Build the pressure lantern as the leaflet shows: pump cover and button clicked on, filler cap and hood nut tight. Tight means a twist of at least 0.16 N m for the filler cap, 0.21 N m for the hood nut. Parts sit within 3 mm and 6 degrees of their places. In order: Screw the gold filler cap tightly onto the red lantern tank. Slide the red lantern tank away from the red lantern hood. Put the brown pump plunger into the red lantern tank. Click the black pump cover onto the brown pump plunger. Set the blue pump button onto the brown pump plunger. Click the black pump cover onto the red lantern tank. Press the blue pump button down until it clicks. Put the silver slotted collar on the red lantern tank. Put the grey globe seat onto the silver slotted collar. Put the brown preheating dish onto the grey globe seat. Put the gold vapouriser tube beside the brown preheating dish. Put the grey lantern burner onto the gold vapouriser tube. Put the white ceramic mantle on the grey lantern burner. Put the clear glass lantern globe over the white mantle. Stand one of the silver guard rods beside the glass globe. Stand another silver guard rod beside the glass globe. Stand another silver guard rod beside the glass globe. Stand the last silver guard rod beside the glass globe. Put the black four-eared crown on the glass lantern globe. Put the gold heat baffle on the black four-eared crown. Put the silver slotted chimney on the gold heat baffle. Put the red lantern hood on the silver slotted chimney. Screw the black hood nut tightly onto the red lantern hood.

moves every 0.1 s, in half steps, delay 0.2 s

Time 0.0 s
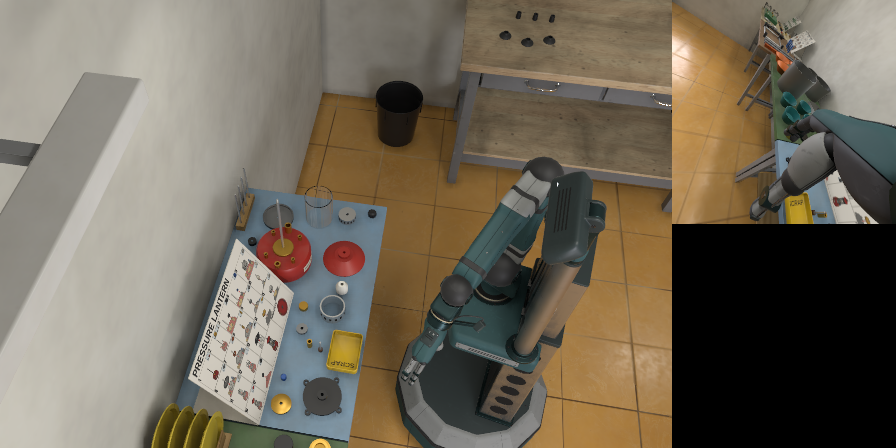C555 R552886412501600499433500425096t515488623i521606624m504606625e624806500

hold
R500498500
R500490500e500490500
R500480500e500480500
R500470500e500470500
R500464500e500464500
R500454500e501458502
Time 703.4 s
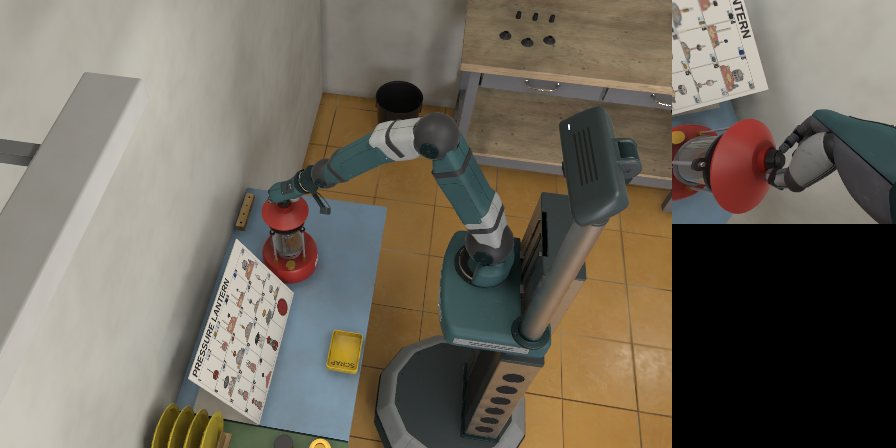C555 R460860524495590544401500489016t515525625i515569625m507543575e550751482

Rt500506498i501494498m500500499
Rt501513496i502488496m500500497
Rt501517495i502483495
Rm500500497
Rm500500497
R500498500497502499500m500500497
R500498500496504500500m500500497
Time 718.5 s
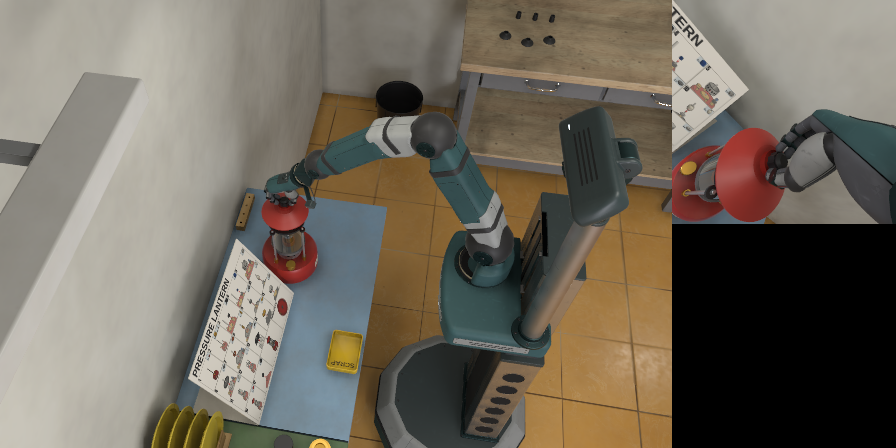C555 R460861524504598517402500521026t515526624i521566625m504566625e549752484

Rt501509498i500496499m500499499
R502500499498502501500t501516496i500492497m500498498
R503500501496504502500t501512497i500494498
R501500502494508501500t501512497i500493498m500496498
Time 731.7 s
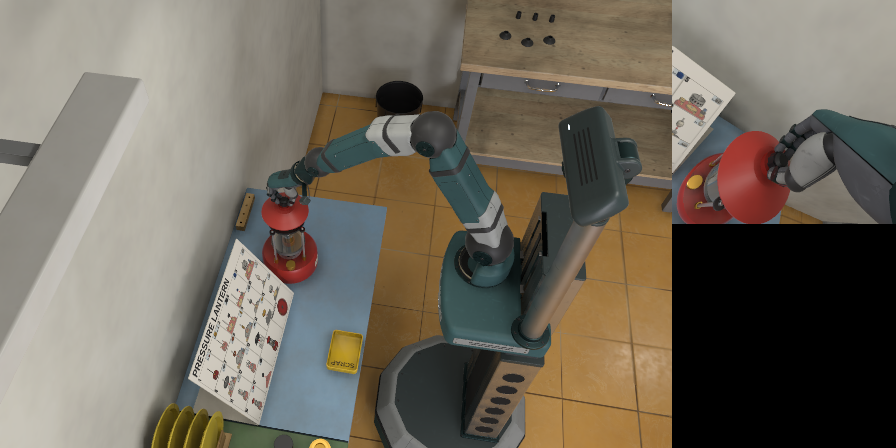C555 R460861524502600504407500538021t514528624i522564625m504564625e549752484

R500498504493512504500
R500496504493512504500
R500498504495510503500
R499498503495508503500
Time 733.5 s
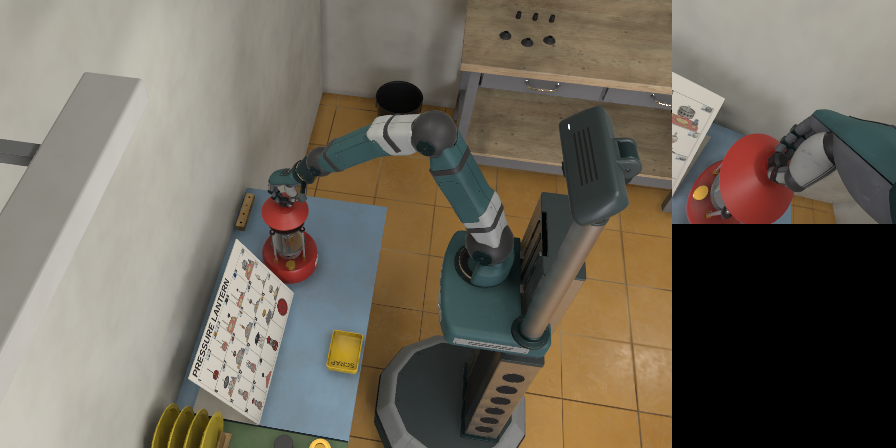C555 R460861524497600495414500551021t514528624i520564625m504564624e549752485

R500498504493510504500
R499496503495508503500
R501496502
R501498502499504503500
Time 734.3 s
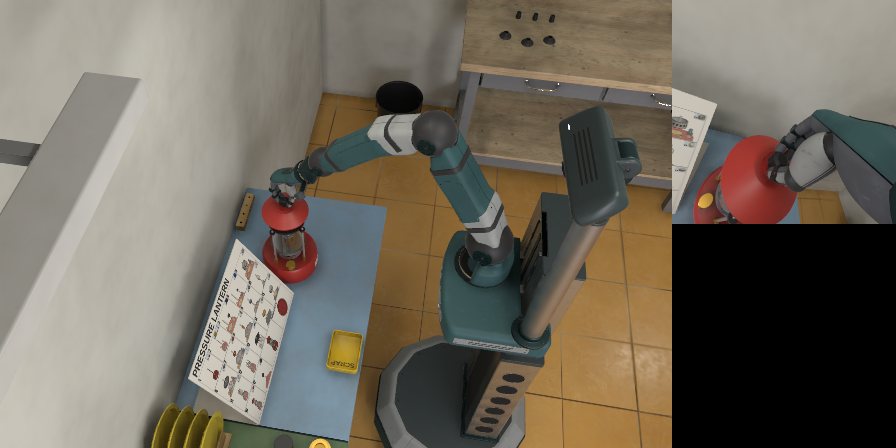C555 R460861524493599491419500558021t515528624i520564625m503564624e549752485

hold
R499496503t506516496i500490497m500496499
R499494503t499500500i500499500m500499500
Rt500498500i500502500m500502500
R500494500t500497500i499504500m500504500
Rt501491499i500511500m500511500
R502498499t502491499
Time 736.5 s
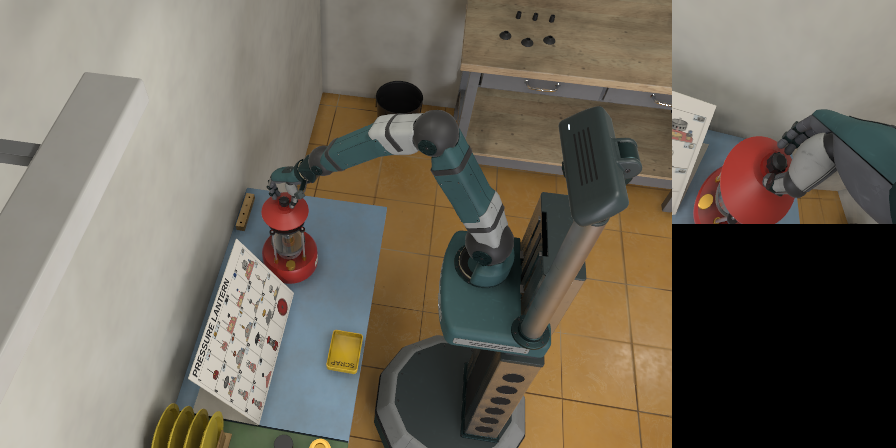C555 R460860524493599490419500559042t515518624i521575625m504575625e550752484

R499502498506488495500
R498502496511482495500
R498502496514476493500
R498502496516474492500
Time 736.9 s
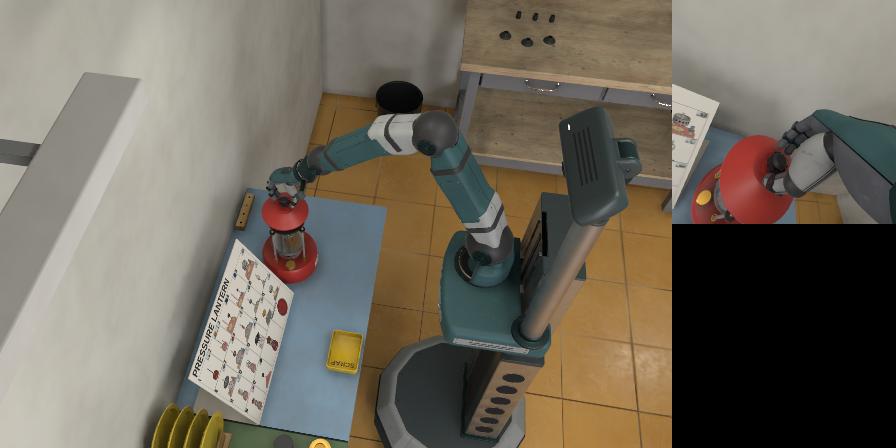C555 R460860524496600493416500554042t515518624i521575625m504575625e550752485

R498502496518472491500
R498502496518472491500
R500502496517474494500
R500502496515478495500
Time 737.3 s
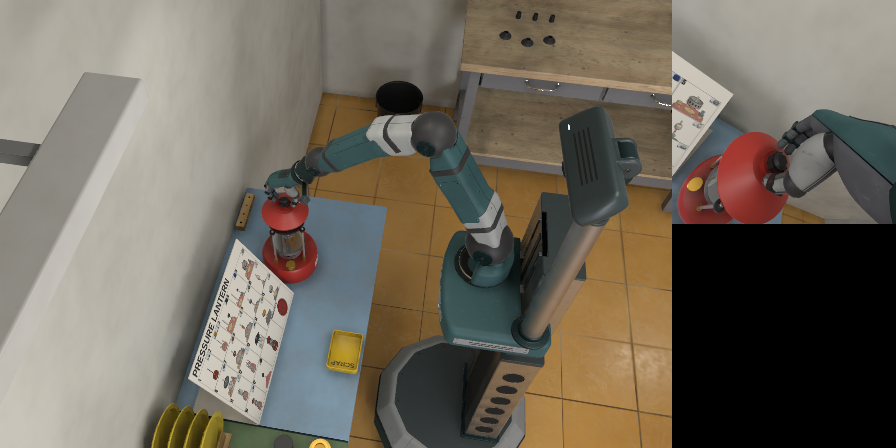C555 R460860524502600505407500537042t515518624i521575625m504575625e549752484

R501502497510484497500
R499502498505492497500
R500500500502496499500
R500500500
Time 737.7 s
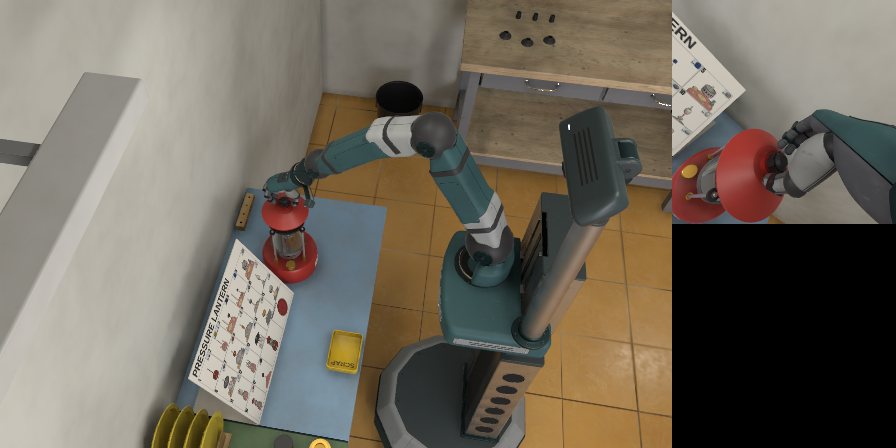C555 R460861524504599515403500524042t515518624i521575625m504575625e549752484

hold
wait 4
Rt500505501i500495500m500495500
hold
Ri500495500m500495500
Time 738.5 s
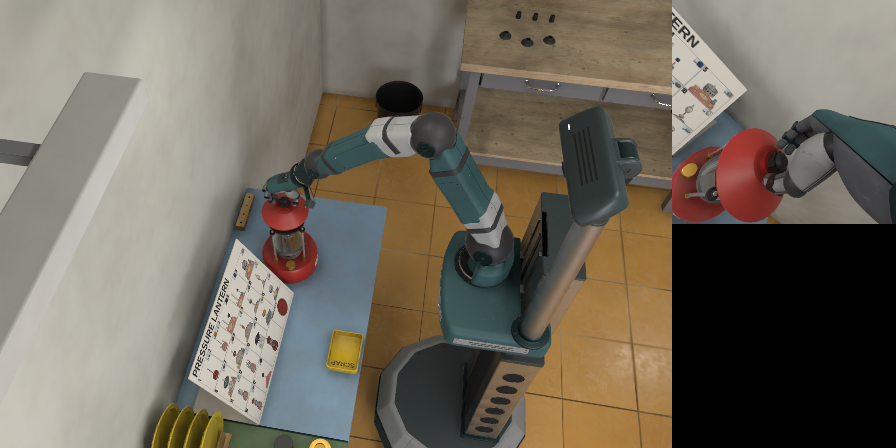C555 R460861524504599515403500523042t515518624i521575625m504575625e549752484

Rt500505500i500495500m500495500
Rt499505500i500495500m500495500
Rt499506500i500495500m500495500
Rt500505500i500495500m500495500
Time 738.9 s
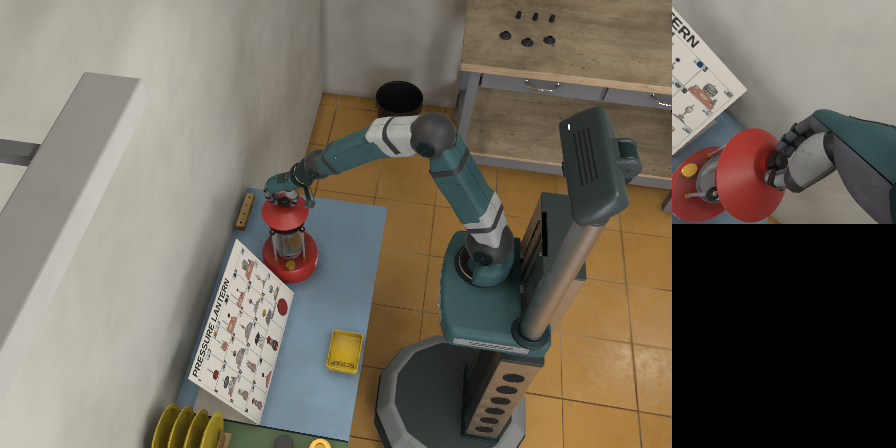C555 R460861524504599515403500523029t516524625i521568625m504568626e549752484

Rt500501500i500495500m500497500
Rt501508498i500496499m500498499
R500500500498502501500t502520494i499490496m500494497
R501500502496506502500t503530488i499483493m500491495
R501500502495510503500t503531488i499482493m500489496
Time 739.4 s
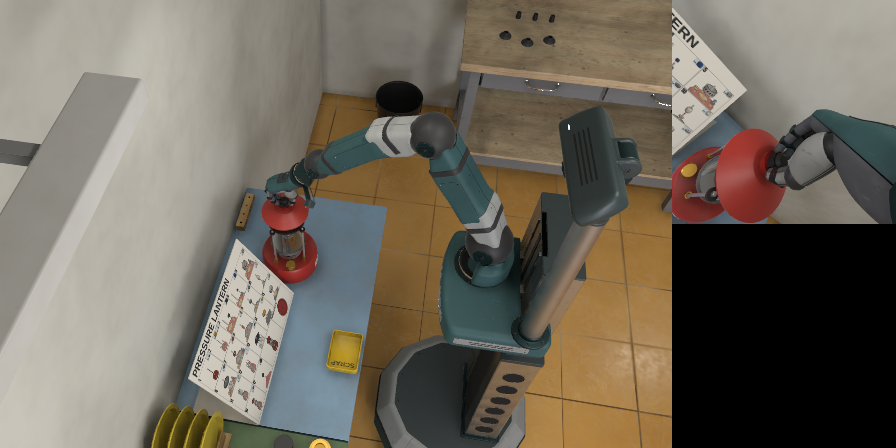C555 R460861524504599515403500523023t515526625i521564626m504565626e549752484

R499498503492512502500t503531488i499481493m500488496
R500498504490514503500
R500498504490514503500m501488495
R500498504491514504500i498483493
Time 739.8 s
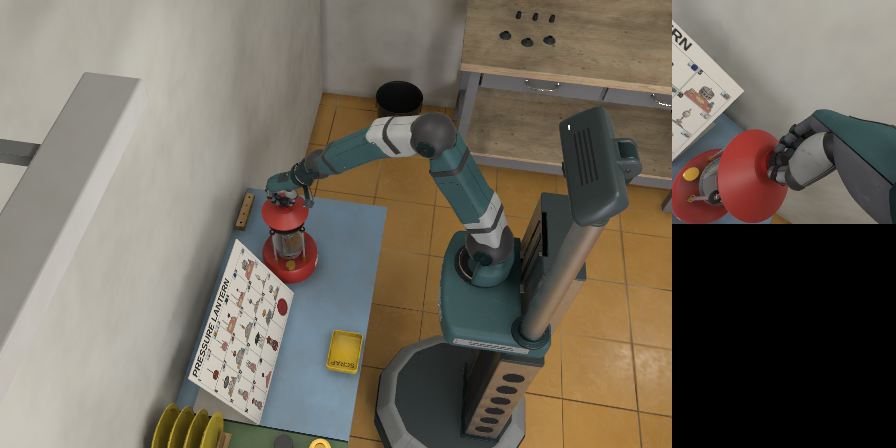C555 R460861523503599511404500529020t514529624i522563625m504565625e549752484

R500498504493512504500
R502498504495508503500
Rt507531487
R502498504498502501500
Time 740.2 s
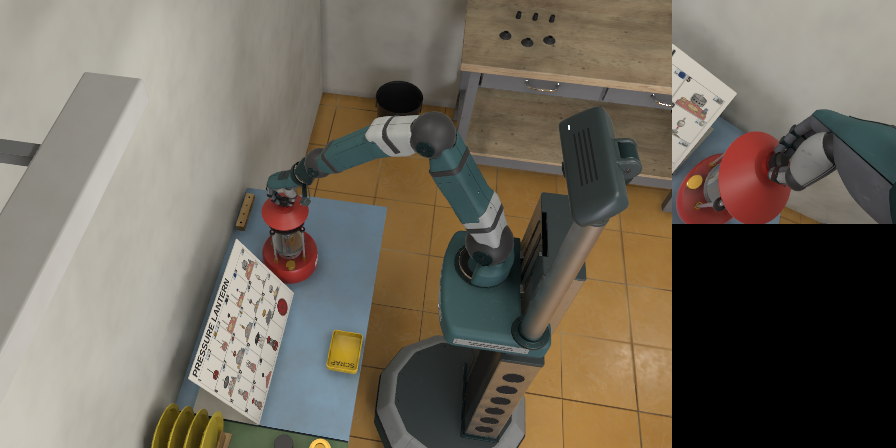C555 R460861523502600505407500537020t512529624i521562625m504565625e549752484

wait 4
Rt509531488
hold
hold
R502498504498502501500
R502498504498504501500
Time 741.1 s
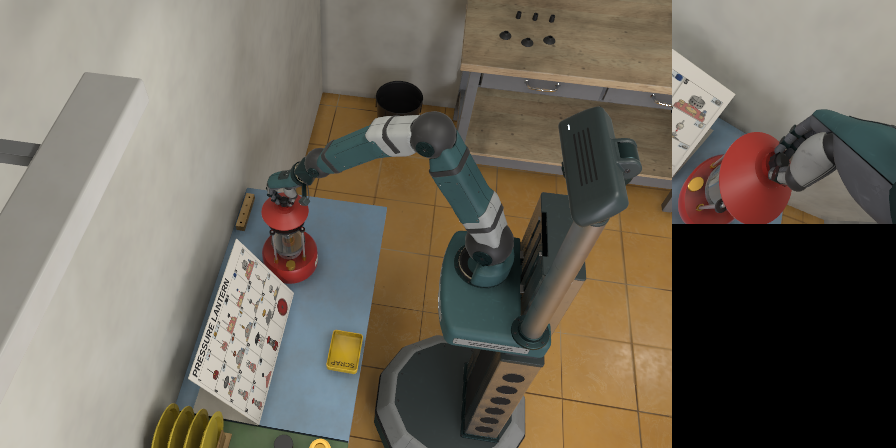C555 R460861523501600504408500539020t513529624i521562625m504565625e549752484

R502498504496506502500
R502498504494508501500
R502498504492512502500
R503498505493512504500t510532487
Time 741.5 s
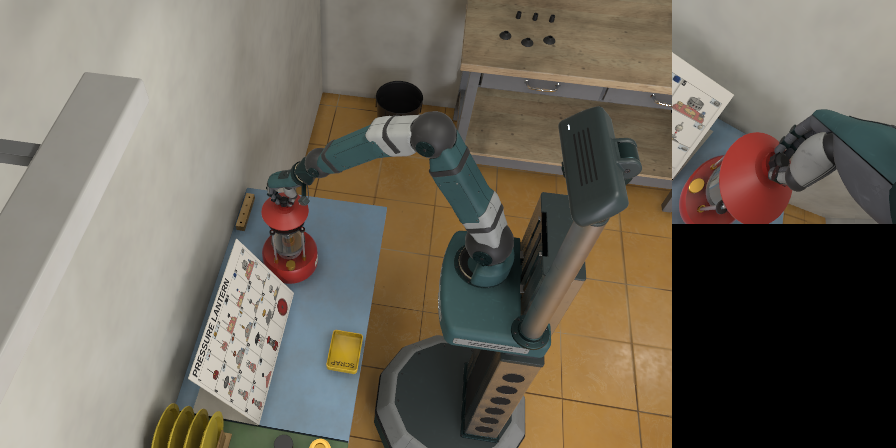C555 R460861523500600502409500541020t513529624i521562625m504565625e549752484

R503498505493512504500
R502498504493510504500
R502498504495508503500
R502498504496506502500
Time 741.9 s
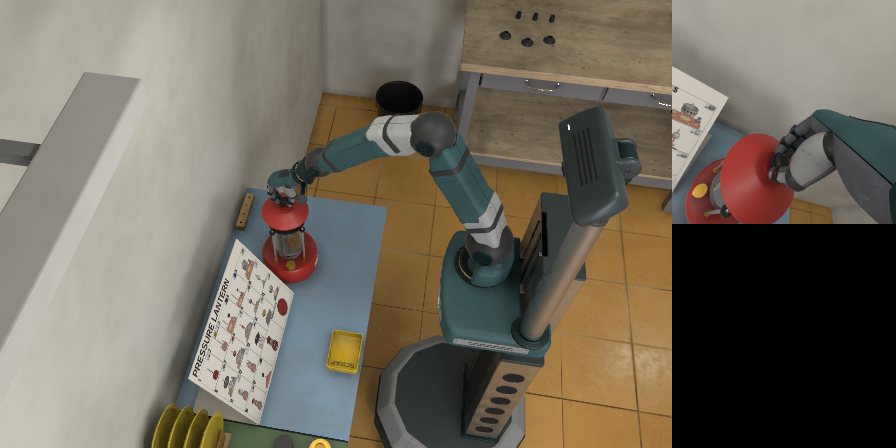C555 R460861523499600497412500548020t513529624i521562625m504565625e549752484

hold
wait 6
Rt511532487
hold
R502496504
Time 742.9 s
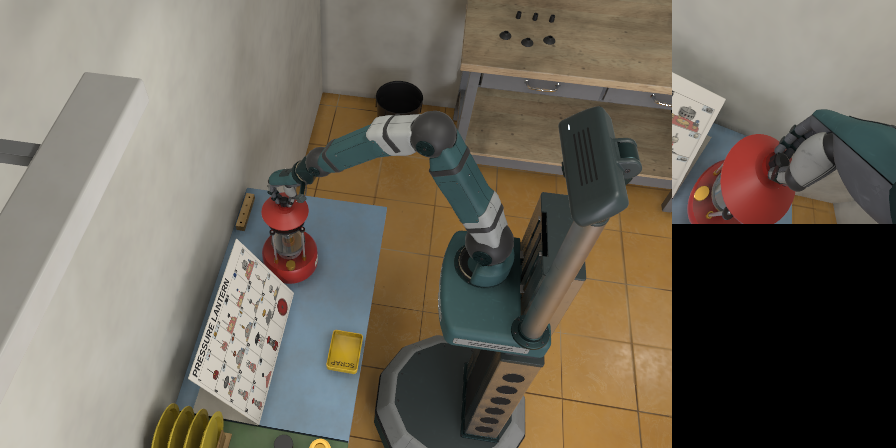C555 R460861523498600496413500550020t513529624i521562625m504565625e549752485

hold
hold
R502496504498504501500
R502496504496506502500
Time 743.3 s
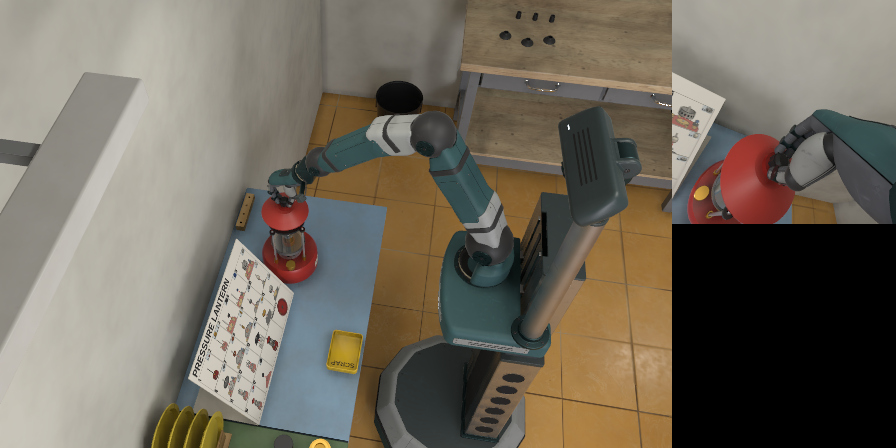C555 R460861524498600496413500550020t514528624i521562625m504565625e549752485

R502496504496508504500
R502496504494512505500
R503496505492514506500
R503496505491514504500
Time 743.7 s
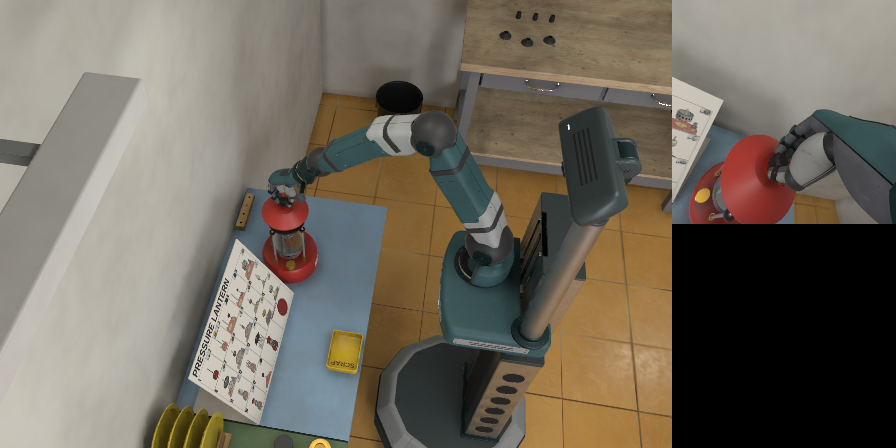C555 R460861524496600494415500553020t514528624i521562625m504565625e549752485

R502496504493510504500
R501496502495508503500m500490497
hold
hold
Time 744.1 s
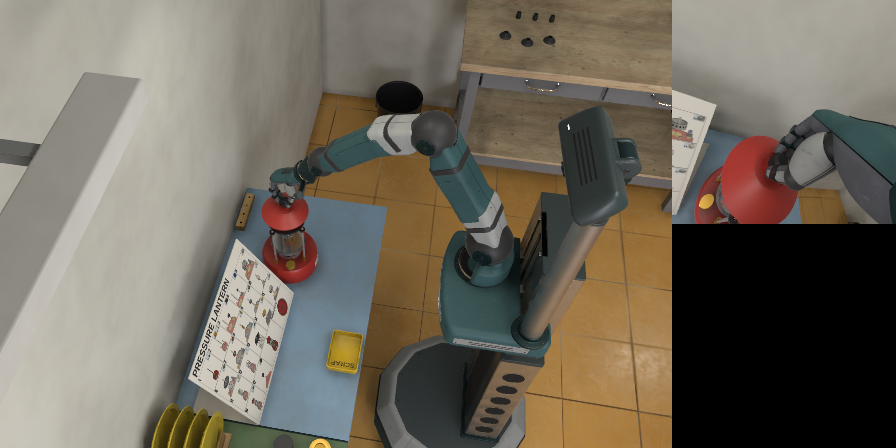C555 R460861524493599490420500559020t517528624i521562625m504564624e549752485

hold
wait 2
Rt503517495i500491497m500495499
R502494499t499500500i500499500m500499500
Rt500498500i500502500m500502500
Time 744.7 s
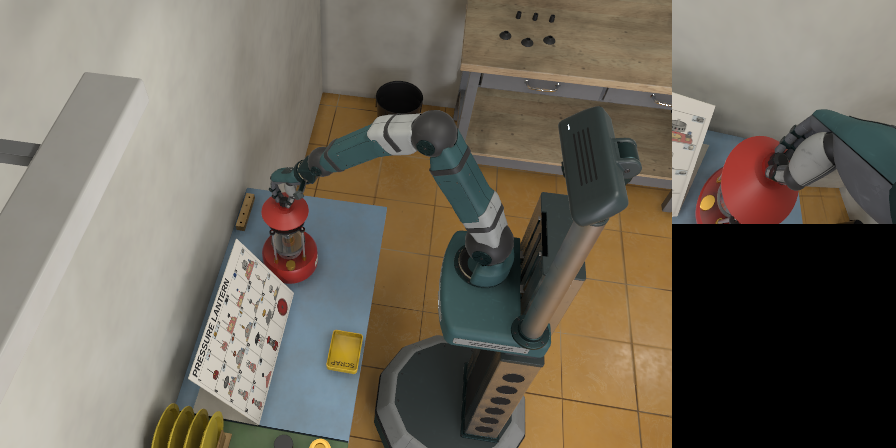C555 R460861524492599489420500560019t517528624i521562625m503563624e549752485

R502494499t500496500i500504500m500504500
R502494499500500500500t500490500i500511500m500511500
Rt499490499i500513500m501512500
Rt499494499i500508500m501507500
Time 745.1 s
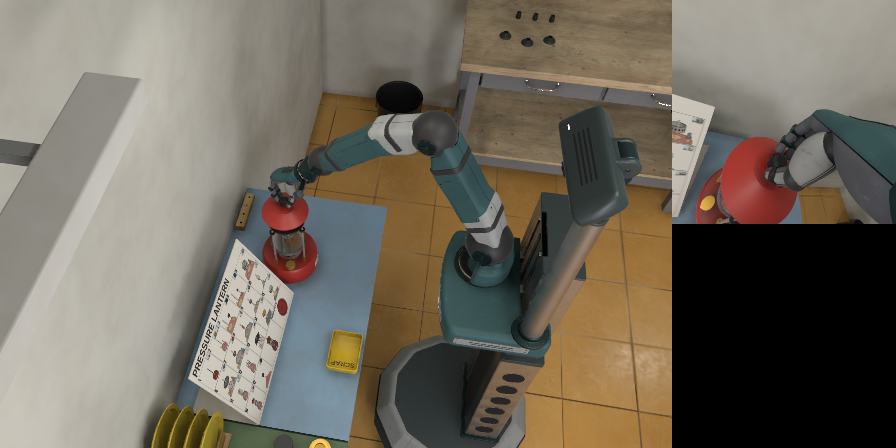C555 R460860524492599489420500561026t517525625i521566625m503567625e550752485

Rt499499500
Rt499501500
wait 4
R499500498
hold
hold
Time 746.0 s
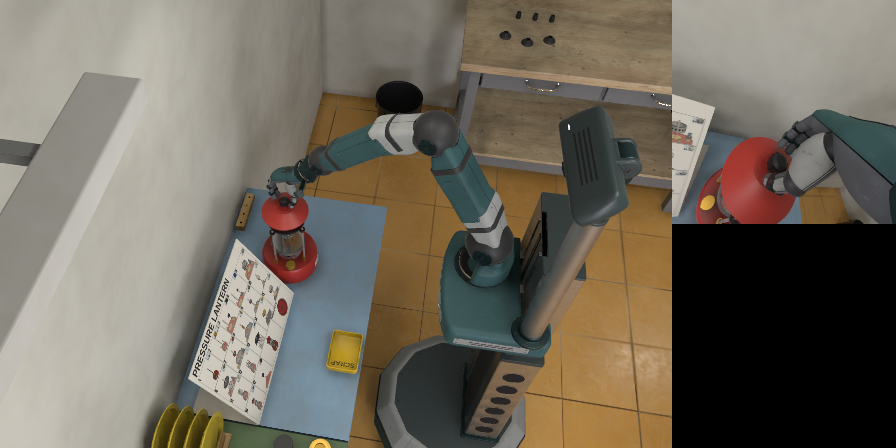C555 R460860524492599489420500561043t516518624i521576625m504576625e550752485

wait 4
R500500500502498499500
R500502500505492497500
R499502498508486494500
R499502498512480492500
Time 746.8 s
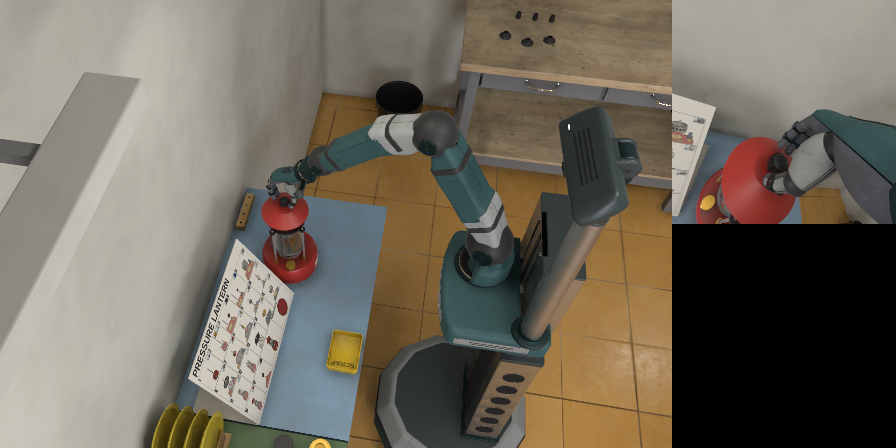C555 R460860524492599490420500560043t516518624i521576625m504576625e550752484

R499502498515474490500
R498502496518470491500
R498502496520470490500
R498502496519470493500
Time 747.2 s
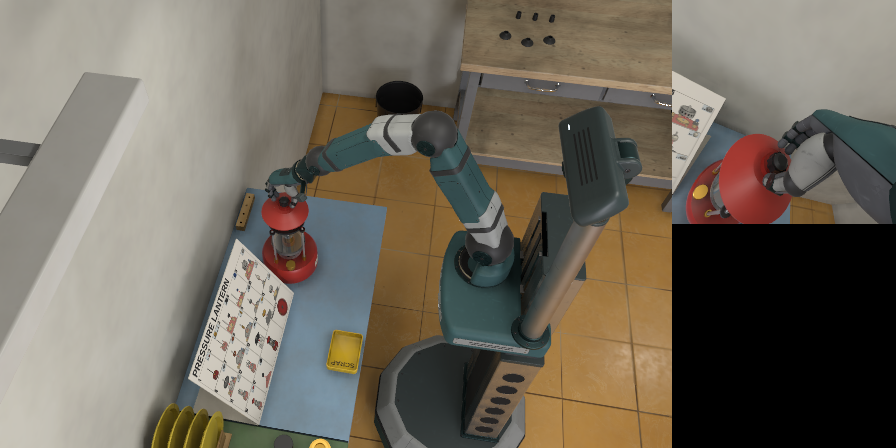C555 R460860524499600498411500546043t515518624i521576625m504576625e549752484

R500502496519472493500
R500502496517476494500
R501502497512482496500
R499502498508490498500
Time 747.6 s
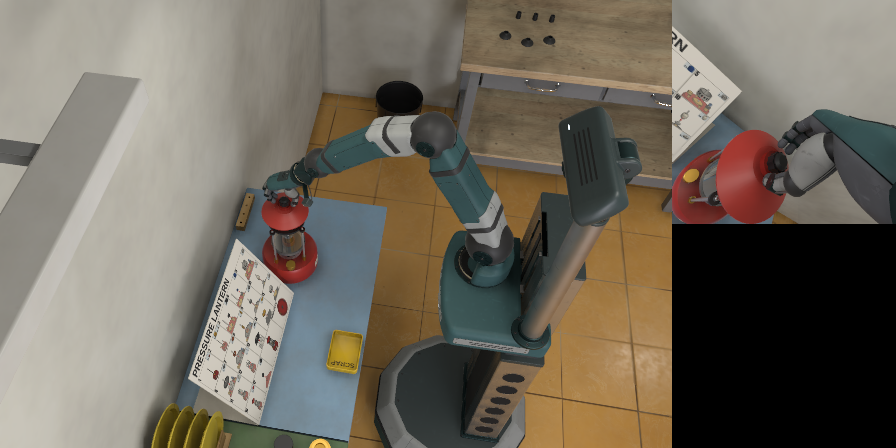C555 R460861524504599512404500527043t515518624i521576625m504576625e549752484

R500500500
hold
R500500500500500500500
hold
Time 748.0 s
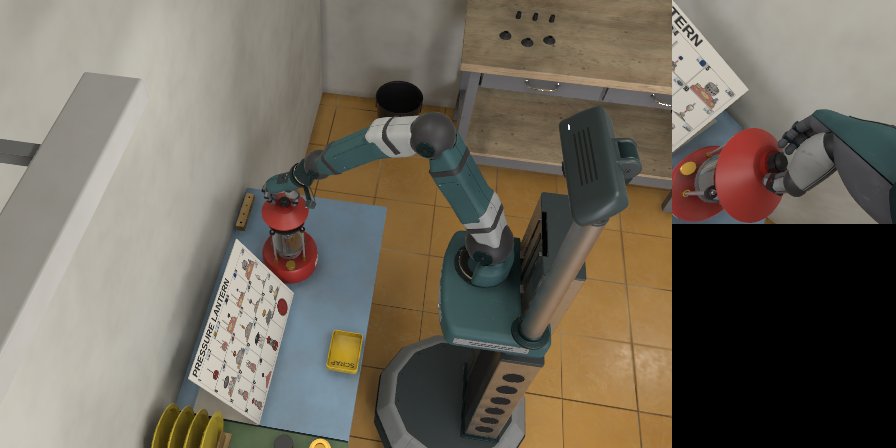C555 R460861524504598517402500521043t515518624i521576625m504576625e549752484

R500500500
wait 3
Rt500504500i500495500m500496500
hold
Rt500504500m500496500
Rt500504500i500495500m500496500
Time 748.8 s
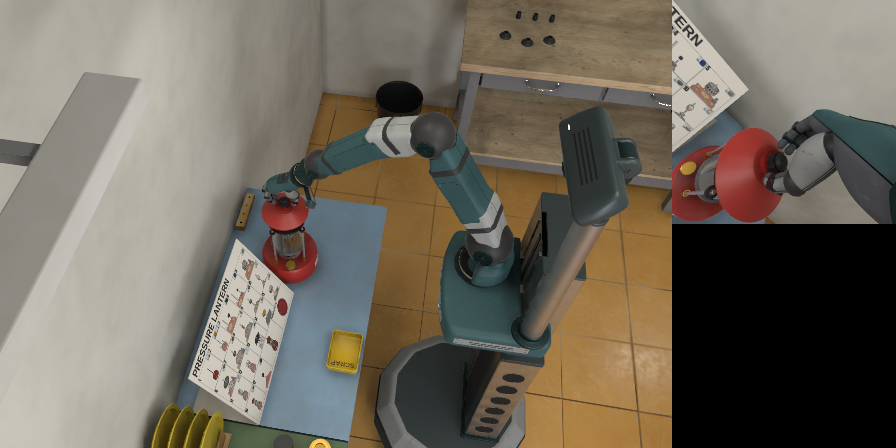C555 R460861524504598517402500521039t516520624i521573625m504574625e549752484

Rm500496500
Rt499504500i500496500m500496500
Rt499504500i500495500m500496500
Rt500504500m500496500
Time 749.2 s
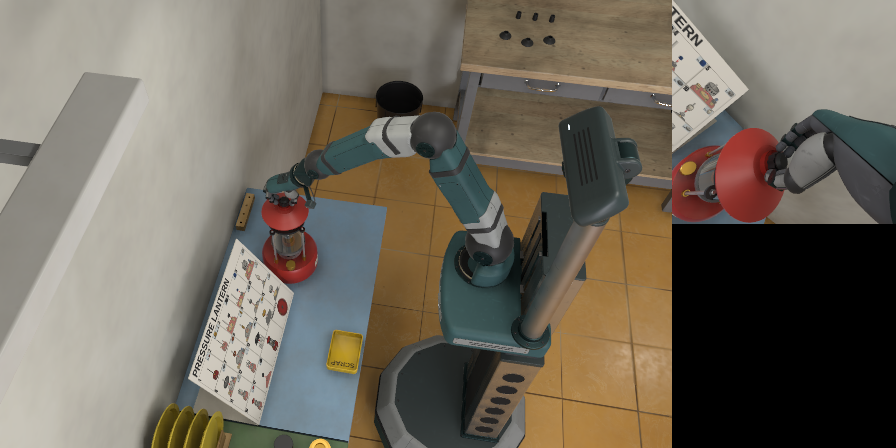C555 R460861524504598517402500521029t516524624i521568625m504569625e549752484

Rt500499500i500495500m500496500
Ri500501500m500496500
Rt500507499i500496499m500499500
R502500499498502501500t502519495i500489496m500497498
R502500499496504502500t503528491i499483494m500494497
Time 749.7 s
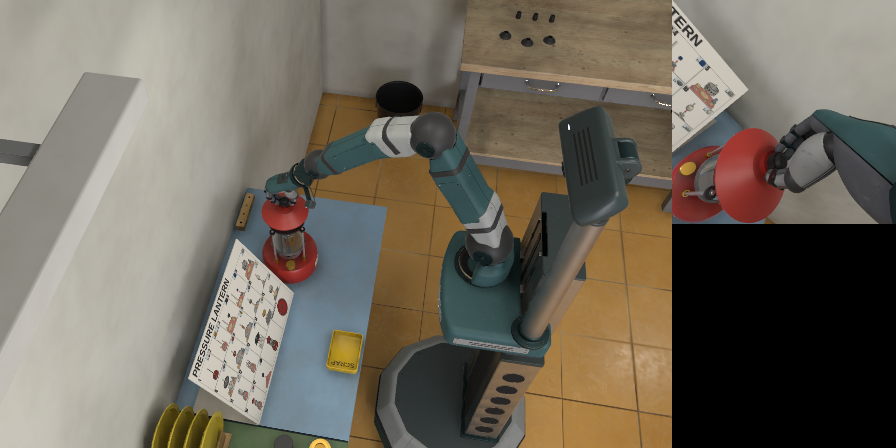C555 R460861524504598517402500521026t515524624i521565626m504564625e549752484

R500500500494508501500t502522493i499486495
R499498503494510501500i499485495
R499498503492512502500t503522493
R499498503490514503500t504523493m501493498
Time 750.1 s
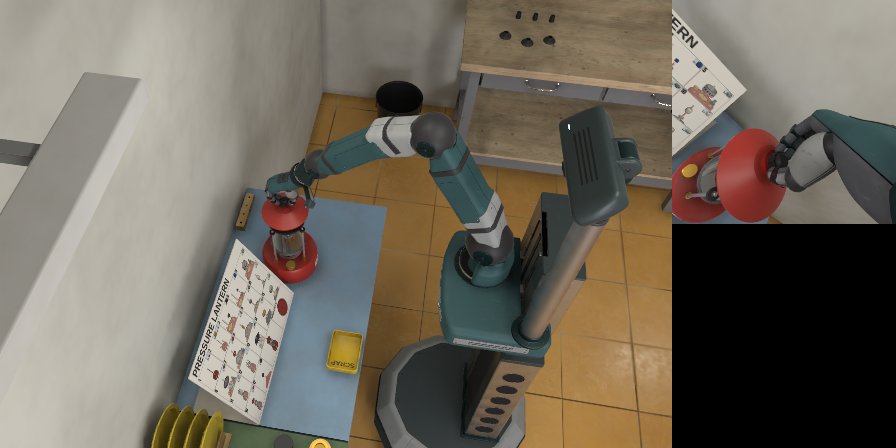C555 R460861523504599514403500525022t514528624i521564625m504564625e549752484

R499498503490514503500t505526491i499483494m501492497
R499498503491514504500t506529490i499482494m500491497
R499498503493512504500t507530489i499482493
R502498504495510503500
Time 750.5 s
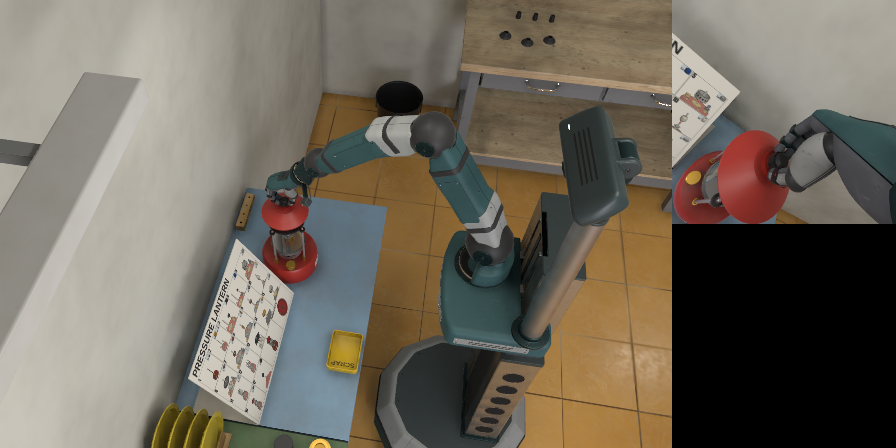C555 R460861524503600507406500533021t512527624i521563625m505564625e548752484

R499498503496506502500
R499498503498504501500
hold
hold
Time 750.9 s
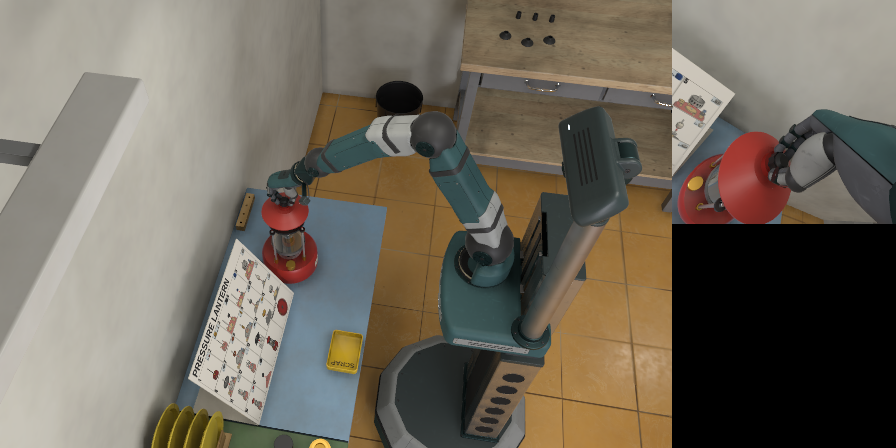C555 R460861524501600504408500539021t512527624i522562625m504564625e549752484

Rt509530489
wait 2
R501498502498502501500
R501498502496504502500
R499498503495508503500t510530488i498482493
R500498504493512504500
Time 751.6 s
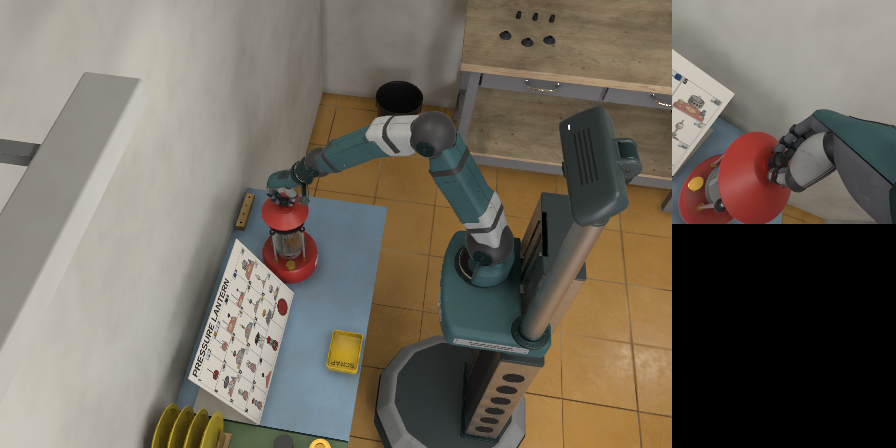C555 R460861524501600503408500539021t513527624i522563625m504564625e549752484

R500498504491514504500
R503498505491516504500
R503498505491516504500t504528489
R503498505492514506500
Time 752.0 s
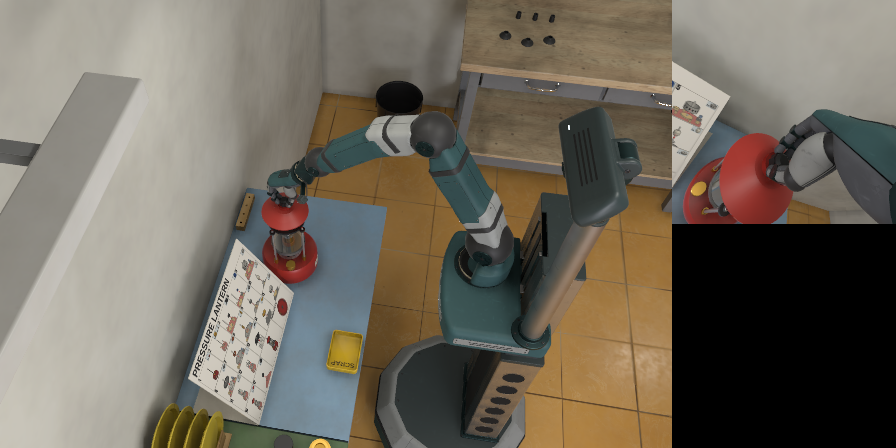C555 R460861523500600499411500546019t517529624i521562625m503564625e549752484

R503498505494510505500
R503498505496508502500
hold
Rm501490496
